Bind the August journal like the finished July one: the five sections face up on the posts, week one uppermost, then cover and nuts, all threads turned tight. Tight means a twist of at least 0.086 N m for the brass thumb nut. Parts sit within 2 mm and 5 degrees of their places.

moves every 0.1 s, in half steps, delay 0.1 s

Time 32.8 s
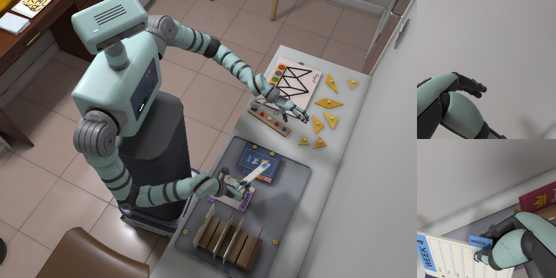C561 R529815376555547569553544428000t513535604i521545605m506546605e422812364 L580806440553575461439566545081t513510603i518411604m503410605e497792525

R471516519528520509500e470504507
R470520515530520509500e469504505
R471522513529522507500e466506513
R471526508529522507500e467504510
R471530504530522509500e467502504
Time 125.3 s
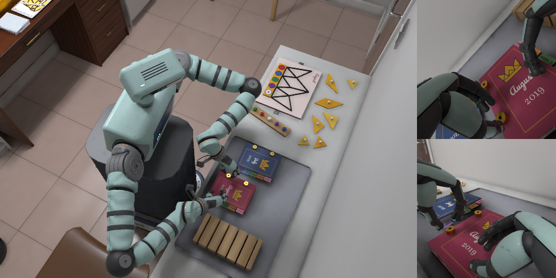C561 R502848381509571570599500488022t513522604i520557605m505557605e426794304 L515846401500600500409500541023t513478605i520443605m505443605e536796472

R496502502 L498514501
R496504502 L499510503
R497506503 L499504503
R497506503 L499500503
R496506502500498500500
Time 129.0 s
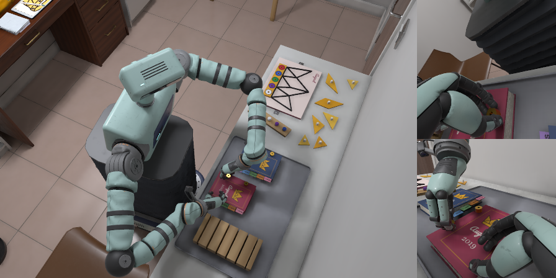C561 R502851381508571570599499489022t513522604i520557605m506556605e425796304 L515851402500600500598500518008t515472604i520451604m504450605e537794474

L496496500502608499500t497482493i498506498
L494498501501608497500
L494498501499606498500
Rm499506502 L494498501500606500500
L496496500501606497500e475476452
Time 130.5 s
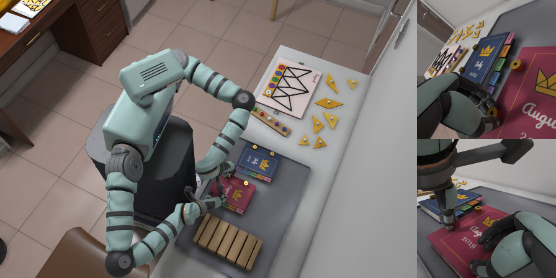C561 R501851381508571570599499489022t513522604i520557605m506557606e425796304 L515851401500600500423500436009t510471604i520449605m506450605e528786449

Lt502483494i498509497
Rm499506502 Lt501489497i499505498m500505498
Lt500498500i500501500m500501500
Lt500501500i500499500m500499500
Rm498506502 Li500498500m500498500
Lt500501499i500497500m500497500
Lt500502500i500497500m500497500
Lt501505500i500496500m500496500
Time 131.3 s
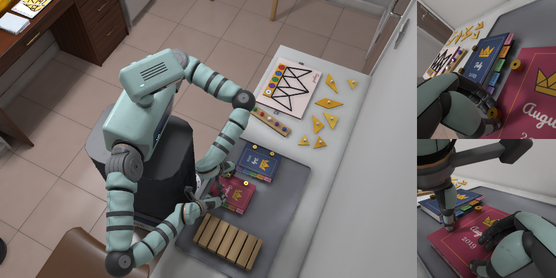C561 R501851381508571570599499489022t513522604i520557605m505557605e425796304 L515851401501600499422500437014t510474604i520447605m506448605e528786449

Lt502505500
Lt502503500
Rm499505502 Lm500499500
L499496503500494500500t501500500
L499496503500476500500
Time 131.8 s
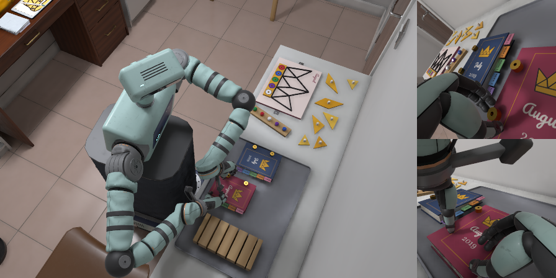C561 R501851381508571570599499489022t513522604i520557605m505557605e425796304 L515851401501600499422500437022t512478604i520443605m506444605e528786449

L498496501500450500500
Rm500505502 L500494500500422500500
L501494502500402500500
L499494503500396500500
R499504503 L499496503498396501500
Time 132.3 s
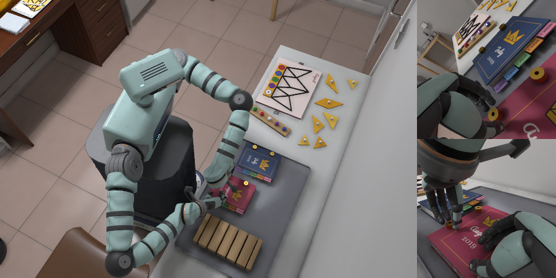C561 R501851381508571570599499489022t513522604i520557605m505557605e425796304 L515850402501600500458500409023t512478604i520443605m506443605e525779443

L499498503498396501500
L501498502501398502500e517516523
L500498500501398502500e527530541
L498498501498396501500e536540556
Rm498505502 L499498503498396501500e538544573
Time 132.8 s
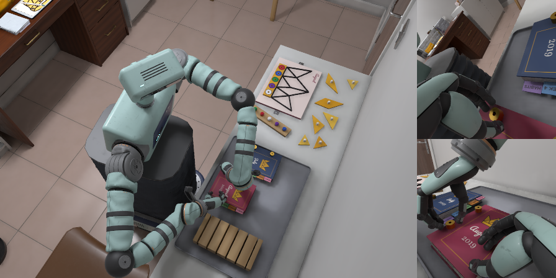C561 R501851381508571570599499489022t513522604i520557605m506558605e425796304 L514850401501600501554500416023t512478604i520443605m506443605e528781448

L500498504500398500500
L502498504500396500500
Rm499504503 L501498502500396500500
L499498503498398501500
L499498503497398499500e518482582
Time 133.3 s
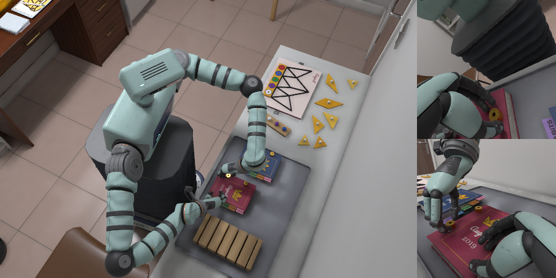C561 R501851381508571570599499489022t513522604i520557605m505558605e425796304 L515850401500600502600500510023t512478604i520443605m506443605e537786469

L499498503497396499500
L498498501498404501500e508446547
L498498501498424501500
L498496501499440498500
L499496503499444498500e491432480
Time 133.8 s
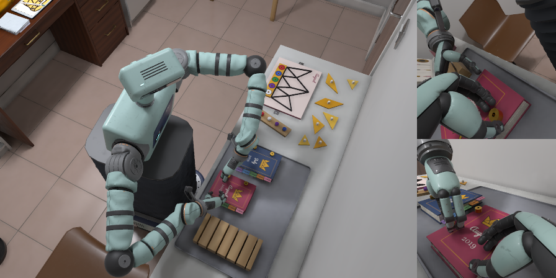C561 R501851381508571570599499489022t513522604i520557605m505557606e425796304 L515850401500600501554499584023t512478604i520443605m506443605e540775484

Rm499505502 L495498504501444502500e497474497
L495498502499442503500e508542527
L499498503498438501500
L503498503499430498500
L502496499499414498500
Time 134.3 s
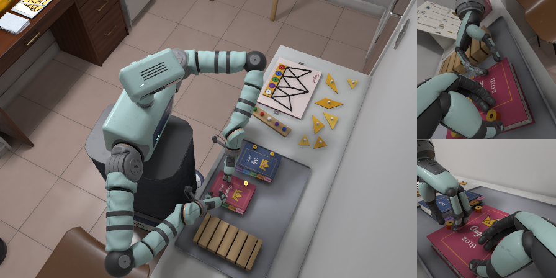C561 R501851381508571570599499489022t513522604i520557605m505557606e425796304 L514850402499600501502499600023t512478604i520443605m506443605e540774486

L499496498498400501500
L500498500500394500500
L501502502499400498500
Rm499504501 L498502501499416498500
L498502501502438499500
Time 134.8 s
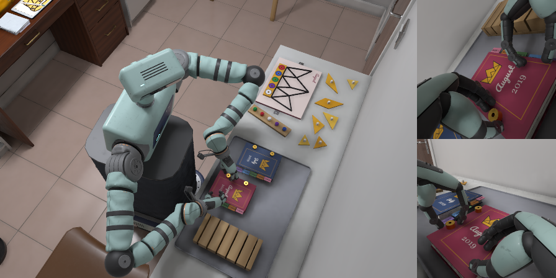C561 R501851381508571570599499489022t513522604i520557605m505558605e425796304 L515850401499600499423500564023t512478604i520443605m506443605e539785476

L499500503502468499500
L499498503502490499500
hold
Rm499503502
hold
